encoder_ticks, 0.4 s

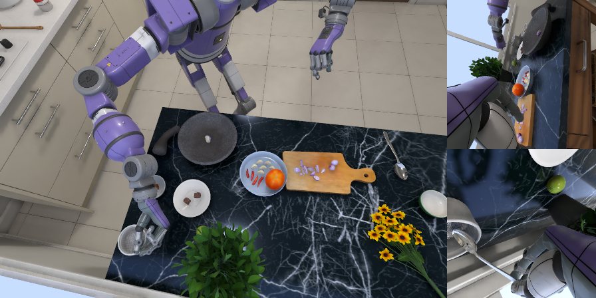R joints 92 84 -70 87 30 -31 -51, 584 -637 128, 53 -85 -8, 66 46 -59, 0, tips 16 39 124, 24 52 125, 7 51 125, -10 42 56. L joints 112 76 -72 134 91 -45 -40, 459 150 160, 55 -5 -83, -4 100 -9, 25, tips 15 -19 125, 15 -74 126, 6 -44 74, -10 -40 66. Torso joints 347. Camera 746 -420 773, -38 19 -91, 58 81 -7
3097,3007,1249,3040,2385,1698,1463,0,16,39,124,24,52,125,7,51,125,-10,42,56,3324,2918,1228,3567,3083,1532,1597,25,15,-19,125,15,-74,126,6,-44,74,-10,-40,66,347

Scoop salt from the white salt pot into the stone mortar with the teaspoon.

3084,2994,1244,3029,2365,1702,1465,0,16,50,121,22,47,123,6,45,123,-10,42,57,3324,2918,1228,3568,3083,1532,1597,25,15,-19,125,15,-74,126,6,-44,74,-10,-40,66,347
